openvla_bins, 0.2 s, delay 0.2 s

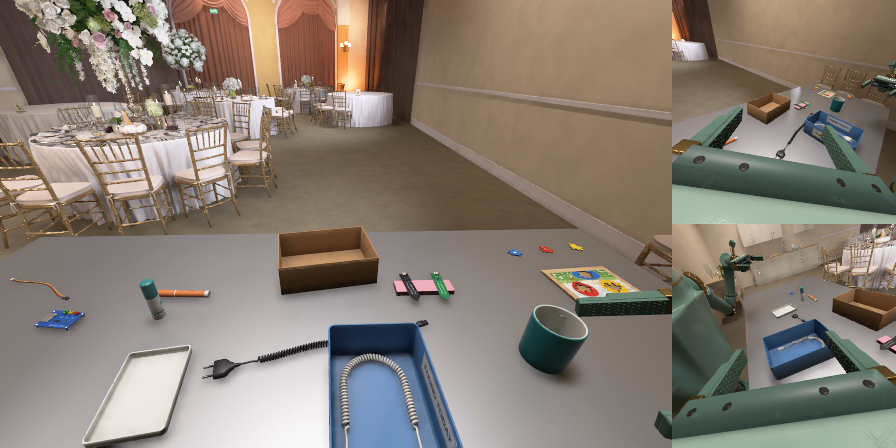R 267 120 259, -94 14 31, 21 -47 86, 110. L -352 55 252, 70 -21 68, 69 45 -57, 110. Base. Camera 475, 0 -88 -48

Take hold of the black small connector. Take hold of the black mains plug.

122 131 162 125 134 113 199 140 143 151 121 135 145 216 128 128 128
